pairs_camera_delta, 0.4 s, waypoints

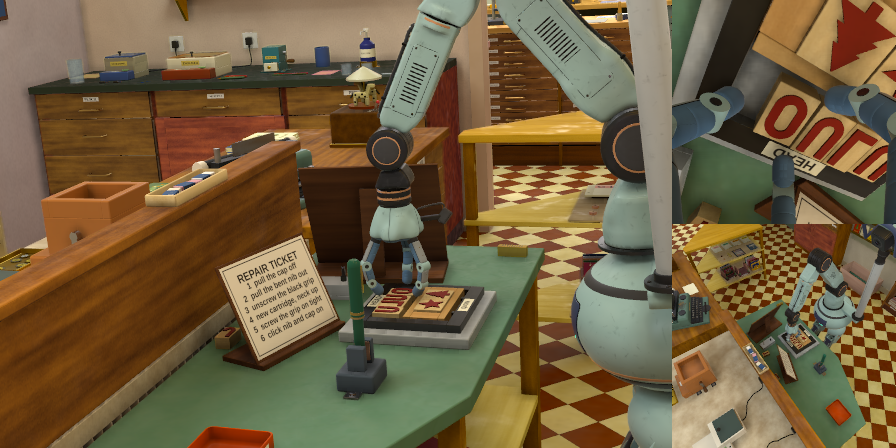R 116 107 1820, 9 96 27, -33 28 -90, 63, tips 0 -39 147, 35 20 147, -35 19 147. Base. Camera 650, -8 -96 -26

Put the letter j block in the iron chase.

position x=-6 y=-30 z=-6 rotation rx=+0.5 ry=-0.4 rz=+0.6 grip=-13 thumb thumb_x=+0 thumb_y=+8 thumb_z=+0 index index_x=-7 index_y=-4 index_z=+0 middle middle_x=+8 middle_y=-4 middle_z=+0
